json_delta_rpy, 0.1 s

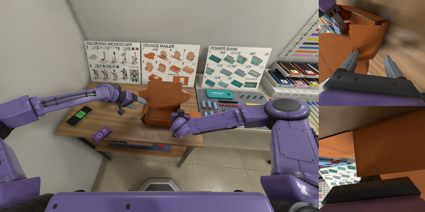R 526 -124 873, 82 -14 -55, 17 99 -1, 2. L 545 119 921, 26 -62 -74, 7 77 -63, 74. Base. Head 0 52. Camera 125 0 1436, 62 0 -78, 0 -100 0

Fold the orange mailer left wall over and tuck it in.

{"right": {"grip": 0.00}, "left": {"position": {"x": 0.0, "y": -4.0, "z": -4.1}, "rotation": {"roll": -0.7, "pitch": -0.1, "yaw": 0.3}, "grip": 0.87}}
